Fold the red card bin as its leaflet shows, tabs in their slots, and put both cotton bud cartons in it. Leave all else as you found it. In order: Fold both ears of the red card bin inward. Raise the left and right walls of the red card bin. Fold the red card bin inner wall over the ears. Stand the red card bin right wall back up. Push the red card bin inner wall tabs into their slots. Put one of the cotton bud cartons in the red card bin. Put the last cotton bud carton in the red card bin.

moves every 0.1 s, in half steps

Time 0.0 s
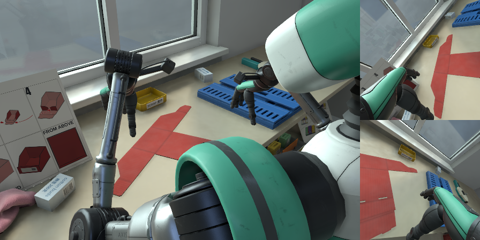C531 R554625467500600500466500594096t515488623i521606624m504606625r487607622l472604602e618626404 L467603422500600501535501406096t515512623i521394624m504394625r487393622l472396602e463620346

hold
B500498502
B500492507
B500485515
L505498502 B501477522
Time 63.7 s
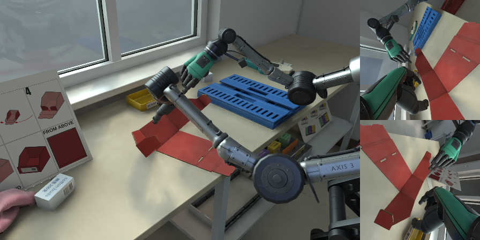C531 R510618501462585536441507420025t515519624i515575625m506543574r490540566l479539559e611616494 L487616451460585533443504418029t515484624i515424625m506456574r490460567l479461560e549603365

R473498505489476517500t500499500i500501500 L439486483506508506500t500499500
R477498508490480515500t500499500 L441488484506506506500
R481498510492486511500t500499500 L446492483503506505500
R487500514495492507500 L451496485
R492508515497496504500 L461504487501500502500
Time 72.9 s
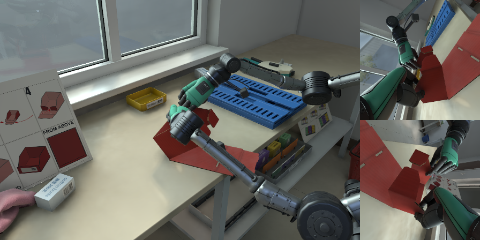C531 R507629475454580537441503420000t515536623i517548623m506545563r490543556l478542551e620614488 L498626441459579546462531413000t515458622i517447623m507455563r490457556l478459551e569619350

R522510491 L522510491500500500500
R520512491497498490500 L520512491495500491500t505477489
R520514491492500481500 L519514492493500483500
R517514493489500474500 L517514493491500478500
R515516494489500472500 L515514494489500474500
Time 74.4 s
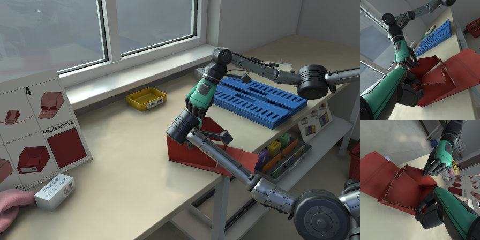C531 R519634470489597521444512418000t513536623i518547623m506545563r490543556l478542551e614606486 L510633436494595531475528407000t515457622i517446624m507455563r490457556l478459551e567617351

R496504493499512498500 L496498497499506498500
R496504493499512498500 L499500498500506500500
R499506494502510499500 L501500497
L501502497501502502500t508479489i504523487
R503508496501502502500 L501504497
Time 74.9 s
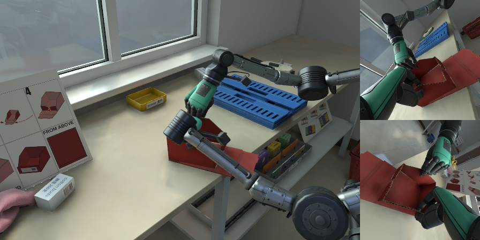C531 R518634469491597523437512423000t513536623i518547623m506545563r490543556l478542551e614607485 L510633436495595531471528408000t515457622i517446624m507455563r490457556l478459551e566616352

R504508498 L502502499501500502500
hold
Rt509527488i504479488
hold
hold
L500500500502502499500
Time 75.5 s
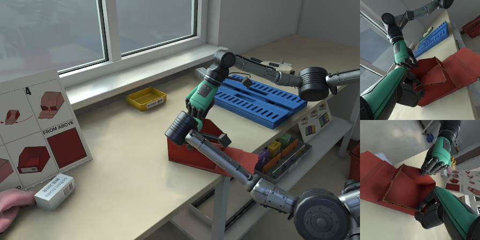C531 R518634469490597523437512424000t514536623i518547623m506545563r490543556l478542551e615608485 L510633435493595531470528409000t515457622i517446624m507455563r490457556l478459551e567616351

L499500498502504499500
R500506500500500500500 L501500497500504500500
R502508499501500502500 L501502497501502502500
R504508498502498504500 L503506496503500505500
R504510498503498505500 L504508498502500508500
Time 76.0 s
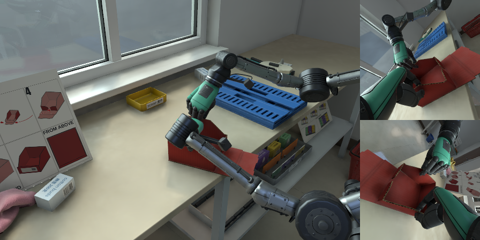C531 R519635469487596524437511423000t514535623i518547623m506545563r490543556l478542551e616610486 L510634435491594533468529410000t515457622i517446624m507455563r490457556l478459551e567617351

R504510498505500509500 L504512498503500510500
R504512500506500511500t509528488 L504514498505500509500
L502512499503500505500
R500510500500500500500 L500510500501500502500t508480490
hold
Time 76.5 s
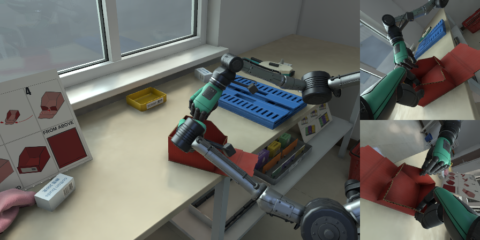C531 R519635468481594527436509424000t514535623i518547623m506545563r490543556l478542551e619613487 L510635435485592536466530411000t515457621i517446624m507455563r490457556l478459551e569620348

hold
Rt506514495i502489494
Rt500499500i500499500
Ri500501500
Rt500499500i500502500
Rt501499500i500502500
Rt501498500i500503500
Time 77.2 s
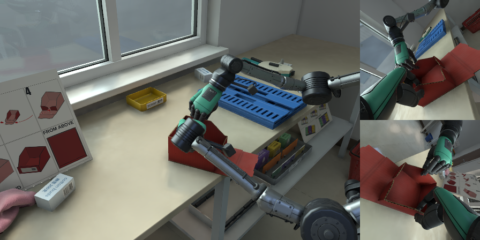C531 R520636468481594527436509424000t513533624i517549623m506545563r490543556l478542551e619613487 L510635435485592536466530411000t515457621i517446624m507455563r490457556l478459551e569620348

Rt501492500i499514501m500499504r500498504l500498502
R498498501t501492500i498517501l500499503 Lt509480491i504524487
Rt501495501m500499508r500498507l501498506
Rt501499501i499506501m500500505
R500492500i499503501m500501504l500500503
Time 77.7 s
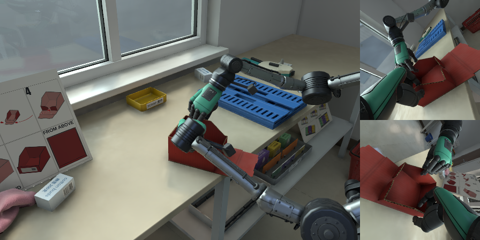C531 R519636468481594527436509424015t515525624i516566625m507544570r490541563l479540557e619613487 L510634435485592536466530411000t515457622i517446624m507455563r490457556l478459551e569620348

R501476502m500500502r500500502l500500502
R501466502t500499500i500502500m500500502r500500502
R503464501i500501500m500500502r500500502
R503470501t500498500i500502500m500500502l500500501
R504476503
